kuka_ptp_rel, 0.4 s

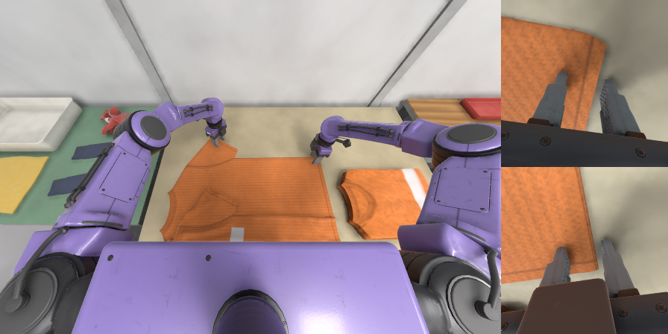R joints 96 43 46 82 -59 -63 -41, 529 -308 814, -4 0 -100, 100 0 -4, 40. L joints 90 4 33 42 -23 -67 -80, 627 160 813, -3 2 -100, 85 -52 -4, 40. Torso joints 804. Base. Head 0 62. Camera 114 0 1501, 47 0 -88, 0 -100 0

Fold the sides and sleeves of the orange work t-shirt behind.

R: PTP_REL {A1 -0.04, A2 0.05, A3 -0.17, A4 0.12, A5 -0.09, A6 0.24, A7 -0.02}
R: GRIP(30.6)
L: PTP_REL {A1 -0.44, A2 -0.11, A3 0.13, A4 -0.75, A5 0.46, A6 -0.87, A7 -0.05}
L: GRIP(31.0)
